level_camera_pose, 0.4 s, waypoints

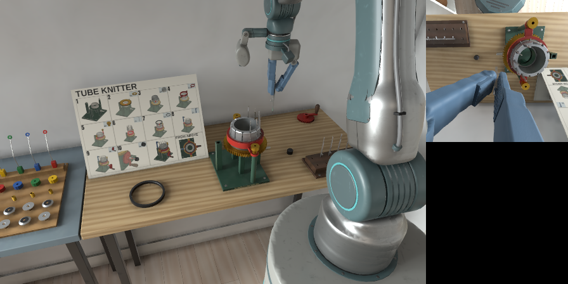R 174 445 860, 1 100 1, -100 1 6, 4. Base. Camera 727, -2 60 80, 100 3 0
R544611465501600501400501506004 B500500500

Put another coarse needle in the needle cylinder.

R529606468503600502432501574000
